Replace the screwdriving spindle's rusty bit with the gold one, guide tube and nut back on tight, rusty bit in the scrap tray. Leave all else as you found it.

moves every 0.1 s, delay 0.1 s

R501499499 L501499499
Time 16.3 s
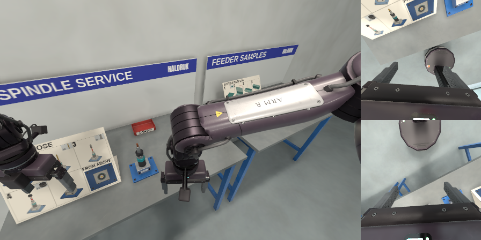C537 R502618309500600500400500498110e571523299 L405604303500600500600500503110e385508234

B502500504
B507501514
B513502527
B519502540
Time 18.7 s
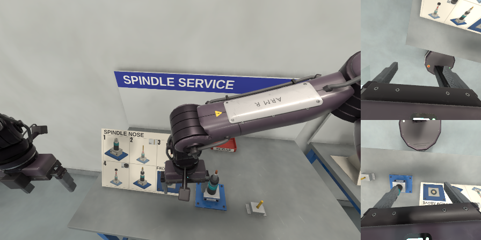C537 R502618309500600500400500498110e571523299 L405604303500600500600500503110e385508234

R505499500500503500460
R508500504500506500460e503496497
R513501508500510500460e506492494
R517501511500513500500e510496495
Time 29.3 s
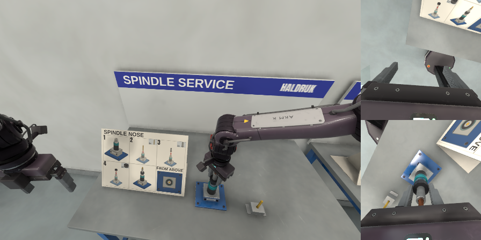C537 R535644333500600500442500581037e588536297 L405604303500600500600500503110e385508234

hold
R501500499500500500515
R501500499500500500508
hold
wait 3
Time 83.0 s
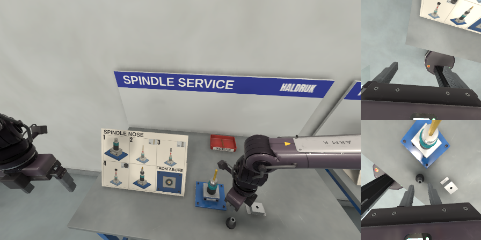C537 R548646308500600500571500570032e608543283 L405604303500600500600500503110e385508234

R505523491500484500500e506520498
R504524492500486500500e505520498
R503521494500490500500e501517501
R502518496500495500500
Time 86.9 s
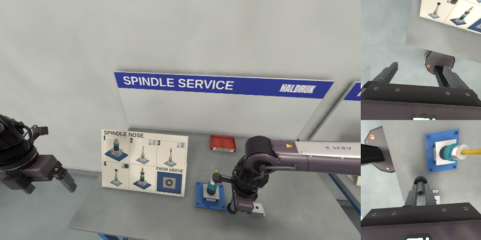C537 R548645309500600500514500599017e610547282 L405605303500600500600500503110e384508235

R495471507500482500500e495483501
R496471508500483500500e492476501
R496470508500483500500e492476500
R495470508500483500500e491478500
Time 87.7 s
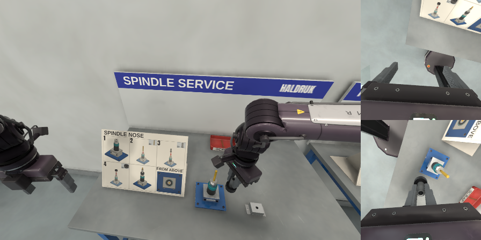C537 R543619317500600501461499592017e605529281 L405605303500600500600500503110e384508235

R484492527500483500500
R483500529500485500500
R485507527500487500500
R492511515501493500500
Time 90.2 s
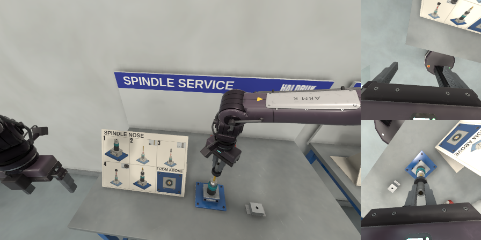C537 R535622333500600500434500575017e592528292 L405605303500600500600500503110e384508234

hold
hold
R501507499e496501503
R501516499e496505505
R501524499e497511507
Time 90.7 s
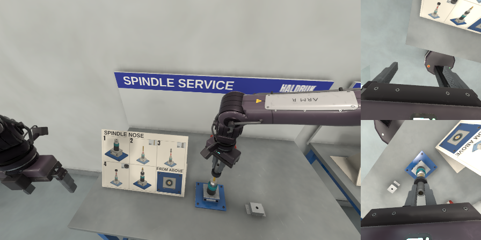C537 R535625333500600500434500575017e592528292 L405605303500600500600500503110e384508235

R501527499e496513508
R501523498
R500515498
R501510499
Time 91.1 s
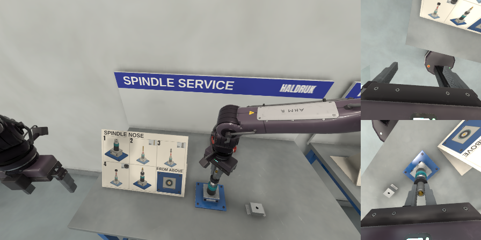C537 R535636333500600500433500575017e590533295 L405605303500600500600500503110e384508234

R501508499500500500531
R501504499
hold
hold
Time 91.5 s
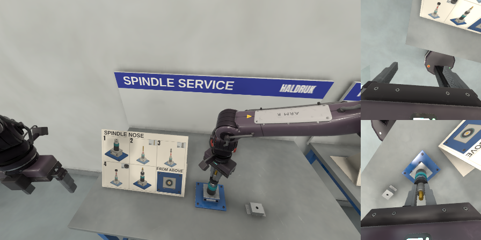C537 R535639333500600500433500575017e590535296 L405605303500600500600500503110e384508234

hold
hold
hold
hold
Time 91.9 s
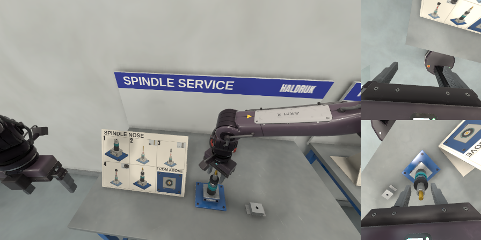C537 R535639333500600500433500575048e590535296 L405605303500600500600500503110e384508235

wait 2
R501505498
R501510498
R501511499
R500509499
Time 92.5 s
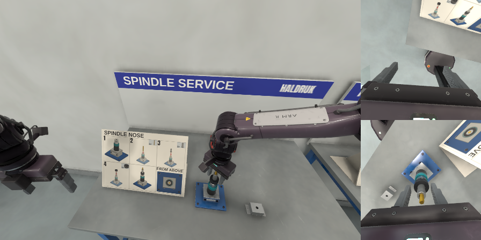C537 R535642333500600500434500575048e590536297 L405605303500600500600500503110e384508235

hold
hold
R501499499500500501460
R501500499500500501460
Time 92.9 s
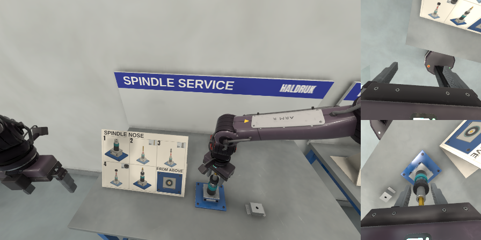C537 R535643333500600500433500575048e589538297 L405605303500600500600500503110e384508234

R501500499500500500460
hold
R501499499500500500460
R501499498500500500490
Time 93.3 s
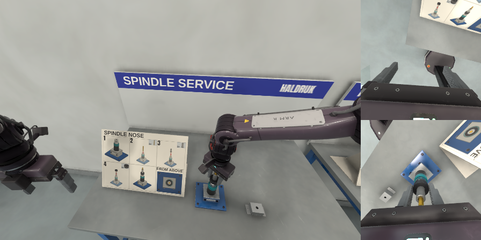C537 R535644333500600500433500575037e589538297 L405605303500600500600500503110e384508234

R501499498500500500490
R501499498500500500490
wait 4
R501499498500523500500
R501499498500546500500
R501499498500554500500
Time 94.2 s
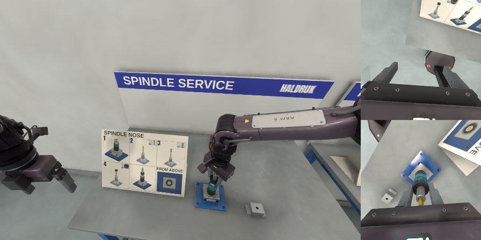C537 R535644333500600500445500583037e590539297 L405605303500600500600500503110e384508234

R501499498500555500500
R501499498500554500500e502509501
R501499498500554501500
R501499498500554501500
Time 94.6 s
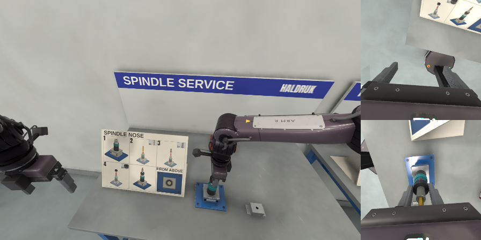C537 R534644332500600500524500597037e592543297 L405605303500600500600500503110e384508234

R501499498500555500500
R501499498500555500500e501509501
R501499498500554500500e499500501
R501499498500554500500e496498502
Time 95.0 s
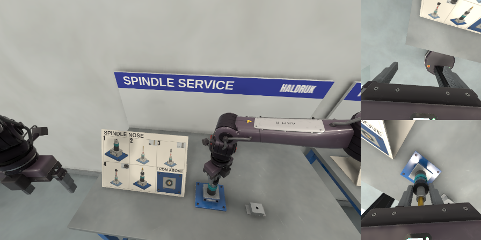C537 R534644333500600500588500547037e594548297 L405605303500600500600500503110e384508234

R501499498500554501500e498502501
R501499498500554501500e498500501
R501499498500555501500
R501499498500555501500e498501501
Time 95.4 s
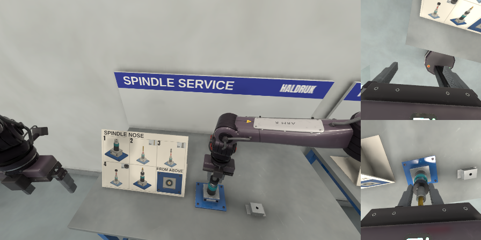C537 R535644333500600500594500467037e593548297 L405605303500600500600500503110e384508234

R501499498500554501500e497497501
R501499498500554501500
R501499498500554501500e500500500
R501499498500554501500e497497501
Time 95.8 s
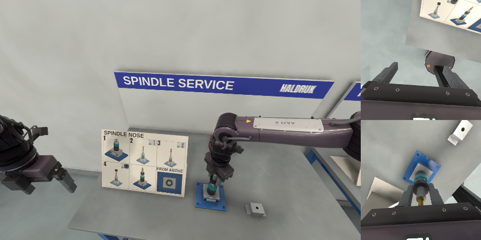C537 R535644333500600500538500407037e594548297 L405605303500600500600500503110e384508234

R501499498500554500500
R501499498500554500500e498499501
R501499498500554500500
R501499498500554500500e498500501
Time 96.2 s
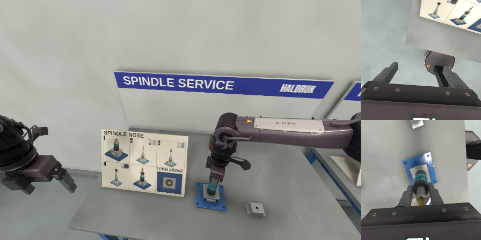C537 R535644333500600500457500410037e593547297 L405605303500600500600500503110e384508234

R501499498500554500500e498498501
R501499498500554500500
R501499499500550500500
R501499499500531500500e500505501
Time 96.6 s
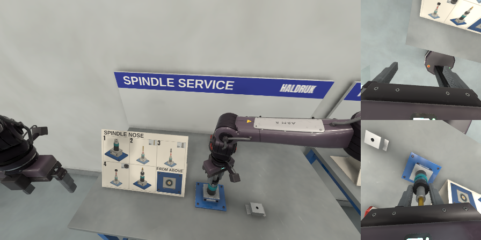C537 R535644333500600500404500472037e594548297 L405605303500600500600500503110e384508234

hold
R501499499500502500500
hold
hold
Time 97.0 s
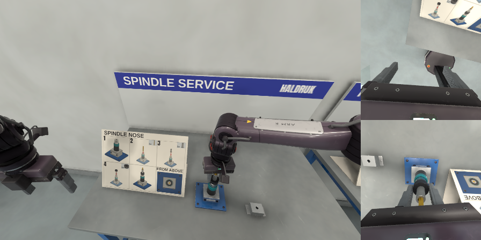C537 R535644333500600500400500499037e594550297 L405605303500600500600500503110e384508234

R501499498500500500515
R501499498500500500508
hold
R501499499
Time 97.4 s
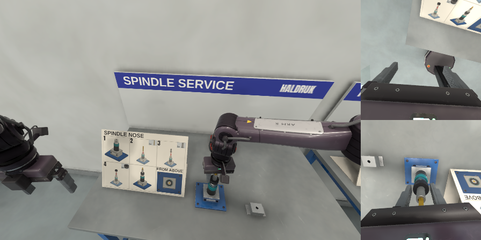C537 R535644332500600500400500499051e594550297 L405605303500600500600500503110e384508234

hold
hold
R500500499500496500500
R501500499500478500500
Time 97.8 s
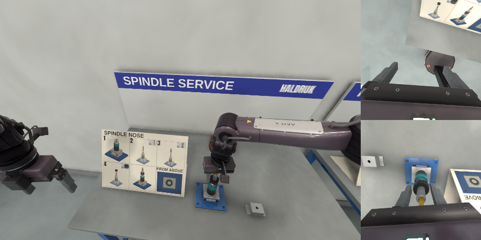C537 R535644333500600500400500498045e594550297 L405605303500600500600500503110e384508235

R501499499500459500500e497492501
R501499499500451500500
R501499499500450500500
R501500498500450500500e496491501
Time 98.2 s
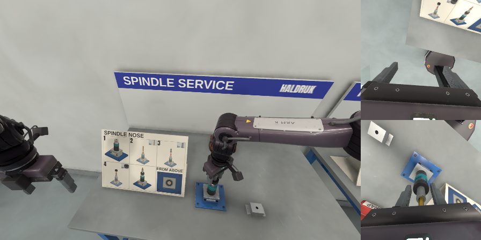C537 R535644333500600500419500441045e593547297 L405605303500600500600500503110e384508235

R500500498500450500500
R500499499501450500500e494489501
R501499499501450500500
R501499499500450500500
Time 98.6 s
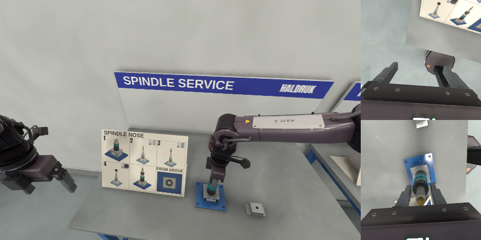C537 R535644333500600500484500401045e591542297 L405605303500600500600500503110e384508234

R501499499500450500500e494490501
R501500499500450500500
R501500499500450500500
R501499499500450500500
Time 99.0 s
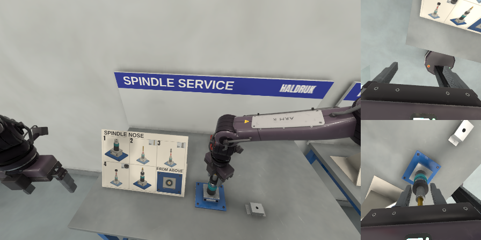C537 R535644333500600500558500419045e589538297 L405605303500600500600500503110e384508235

R501499499500450500500e497497501
R501499499501450500500e500503501
R501500499501450500500
R501500498500450500500e497499501
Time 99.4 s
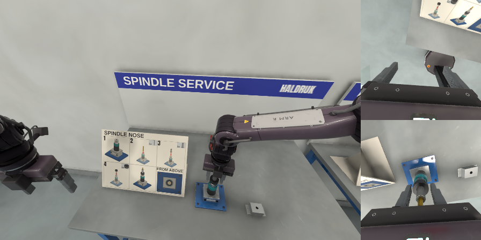C537 R535644333500600500598500482045e589537297 L405605303500600500600500503110e384508235

R501499499500450500500e500503501
R501499499500450500500
R501499499500450500500e499502501
R500499499500450500500
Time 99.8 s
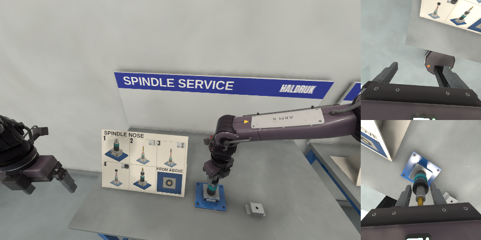C537 R535644333500600500582500557045e588536297 L405605303500600500600500503110e384508235

R501500499500450500500e499501501
R501499499500450500500
R501500498500450500500e498499501
R501499499500450500500e500503501
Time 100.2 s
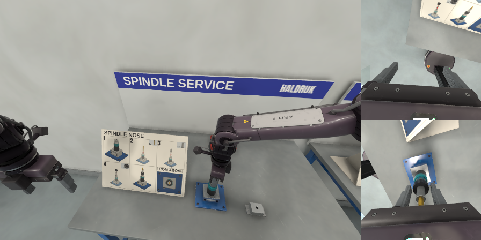C537 R535644333500600500519500598045e588536297 L405605303500600500600500503110e384508235

R501500499500450500500
R501500499500450500500e497499501
R501499499500454500500e499501501
R501499499500472500500
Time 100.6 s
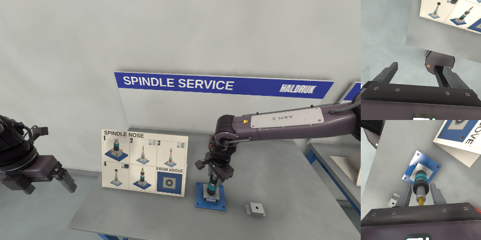C537 R535644333500600500445500584045e588536297 L405605303500600500600500503110e384508235

hold
R501500499500499500500
R500499499500500500460
R500499498500500500460
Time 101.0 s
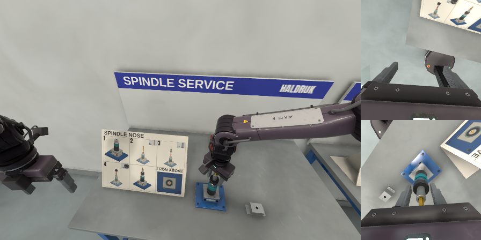C537 R535644333500600500432500574045e588536297 L405605303500600500600500503110e384508235

R501499499501500501460
hold
R501500499500500500500
R501500498500500500462
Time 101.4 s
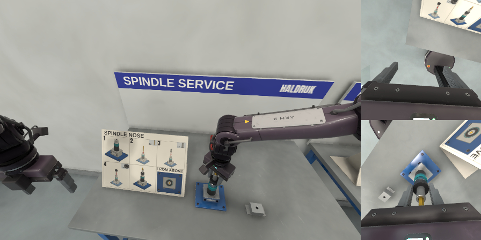C537 R535644333500600500432499574037e588536297 L405605303500600500600500503110e384508235

R501500498500504500500
R501500498499523500500
R501500498500544500500
R501500498500552500500
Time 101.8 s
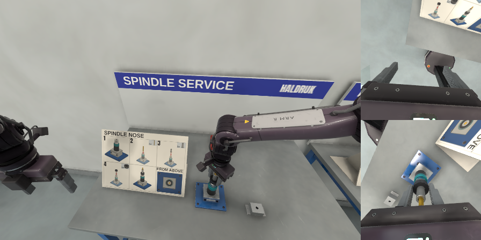C537 R535644333500600500453500588037e589537297 L405605303500600500600500503110e384508234

R501500498499553500500
R501500498500554501500
R501500498500554501500
R501500498499554500500e502509501
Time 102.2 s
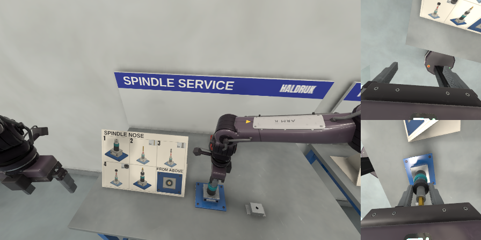C537 R535644333500600501533499594037e592543297 L405605303500600500600500503110e384508234

R501500499499554500500
R501500499500554501500
R501500499500554501500
R501500499500554501500e499505501
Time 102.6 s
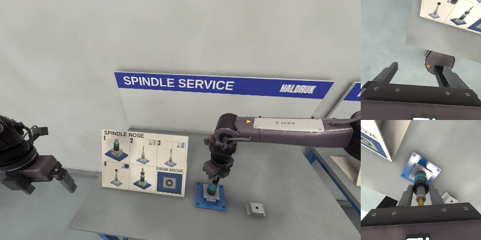C537 R535644333500600501592500539037e593547297 L405605303500600500600500503110e385508234

R501500499500554501500e497496501
R501500499500554501500
R501500499500554501500e501503500
R501500499500554501500e498499501
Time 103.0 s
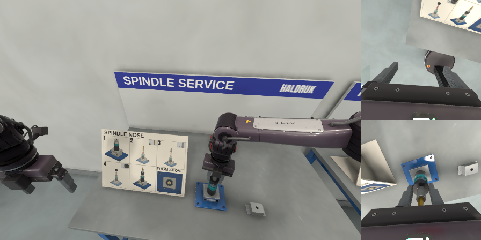C537 R535644333501600500591500458037e593548297 L405605303500600500600500503110e385508235

R501500499500554501500
R501500499500554501500e500500500
R501500499501554501500
R501500499501554500500e501502500
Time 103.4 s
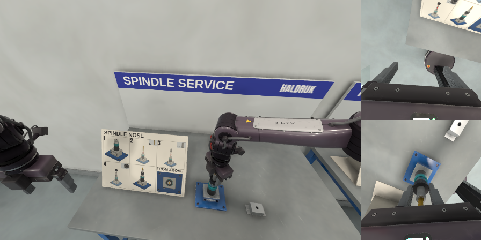C537 R535644333500600500530500404037e593548297 L405605303500600500600500503110e384508234

R501500498500554500500e498497501
R501500498500554500500
R501500498500554500500e499501501
R501500498500554500500e498498501
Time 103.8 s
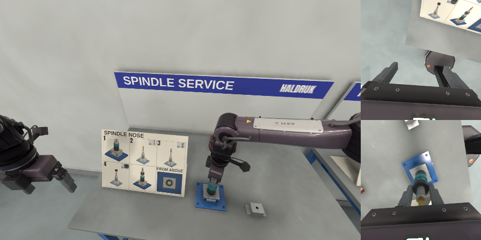C537 R535644333500600500449500414037e594549297 L405605303500600500600500503110e384508234

R501500498500554500500
R501500498500554500500e502507500
R501500498500550500500
R501500498500531500500
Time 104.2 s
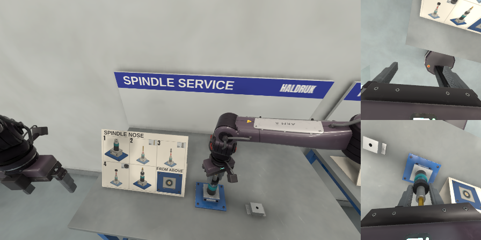C537 R535644333500600500402500480037e594549297 L405605303500600500600500503110e384508234

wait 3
R501500498500500500514
R501500498500500500508
hold
hold
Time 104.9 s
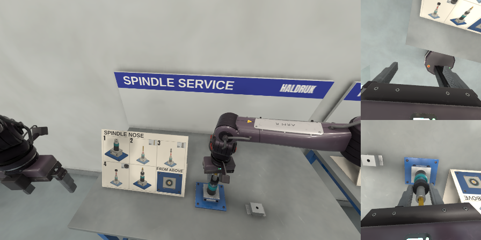C537 R535644333500600500400500498037e594551297 L405605303500600500600500503110e384508234

hold
hold
R501499500500488500500
R500499500500466500500
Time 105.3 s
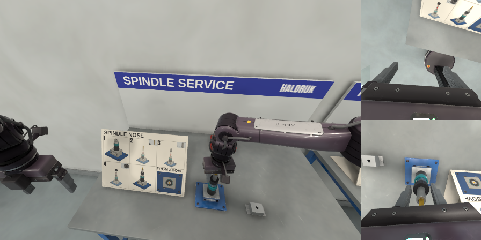C537 R535644333500600500400500498045e594551297 L405605303500600500600500503110e384508234

R500499499501452500500e497491501
R501500499501449500500
R501499499500448500500
R501499498500448500500e493489502
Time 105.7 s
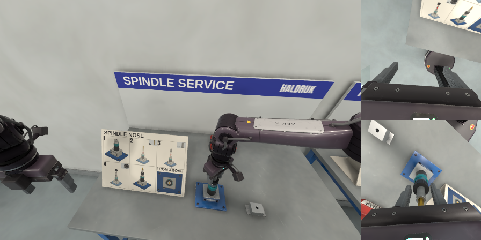C537 R535644333500600500421500438045e594548297 L405605303500600500600500503110e384508234

R501499499500449500500
R501499499500448500500
R501500499500448500500
R501499499501448500500e493489501
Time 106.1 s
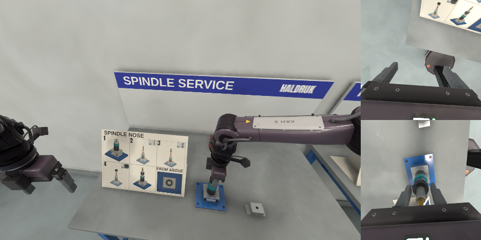C537 R535644333500600500490500401045e592544297 L405605303500600500600500503110e384508235

R501499499501449500500
R501499499500449500500
R500500498500448500500e491489502
R501500499500448500500e494492501
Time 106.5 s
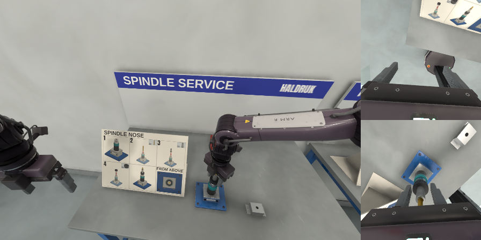C537 R535644333500600500564500423045e590539297 L405605303500600500600500503110e384508234

R501499499501448500500e497499501
R501499499500448500500
R501499499500449500500e499501501
R501500499501449500500
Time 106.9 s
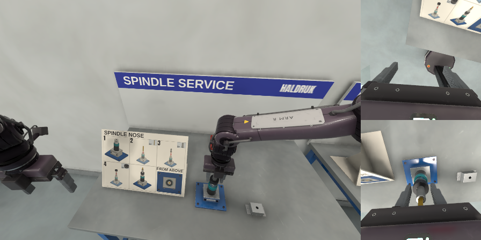C537 R535644333500600500600500494045e588536297 L405605303500600500600500503110e384508234

R501500498500448500500e499502501
R501499499500448500500
R501499499500448500500e500503501
R500499499500448500500
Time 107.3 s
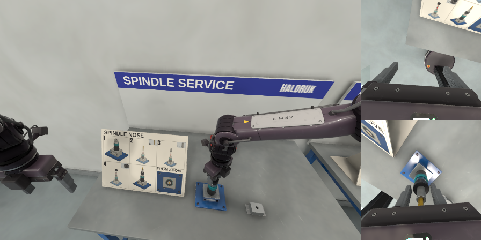C537 R535644333500600500574500567045e588536297 L405605303500600500600500503110e384508234

R501500499500449500500e499500501
R501499499500449500500e500502501
R501500499500448500500e500502501
R501500499500448500500e499502501
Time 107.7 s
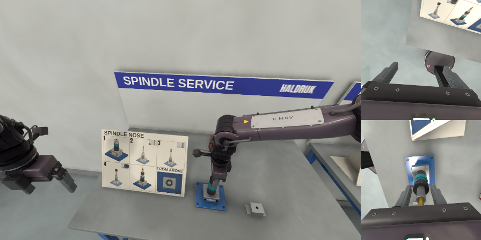C537 R535644333500600500503500600045e588537297 L405605303500600500600500503110e384508235

R501500499500460500500
R501499499500482500500
hold
R501499498500500500500
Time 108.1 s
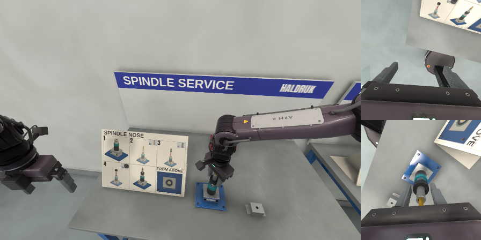C537 R535644333500600500449500586045e588536297 L405605303500600500600500503110e384508234

R501500498500500500460
R501500499500500500460
R501500499500500500460
hold
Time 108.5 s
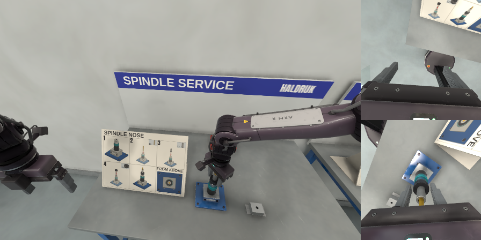C537 R535644333500600500449500586045e588536298 L405605303500600500600500503110e384508234

R501499499501500500460
hold
R501499498500513500500
R501499498500535501500
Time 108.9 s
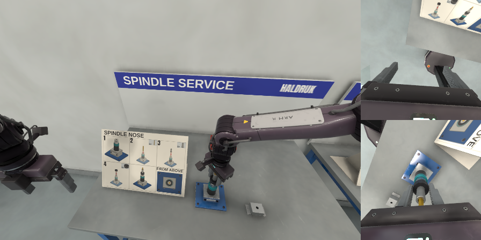C537 R535644333500600500451500587037e588536297 L405605303500600500600500503110e385508234

R501499498500549501500
R501499498500553500500
R501499498500554500500
R501499498500554500500e503510501
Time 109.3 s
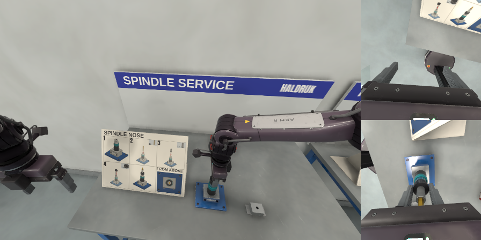C537 R535644332500600500523500597037e591541297 L405605303500600500600500503110e384508234

R501499498500554500500
R501499498500554500500
R501499498500554501500
R501499498500554500500e503509500
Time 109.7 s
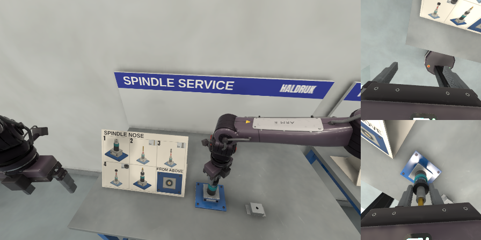C537 R535645332500600500588500548037e593546297 L405605303500600500600500503110e384508234

R501499498500554500500
R501499498500554500500e498499501
R501499498500554500500
R501499498500554500500e499500501
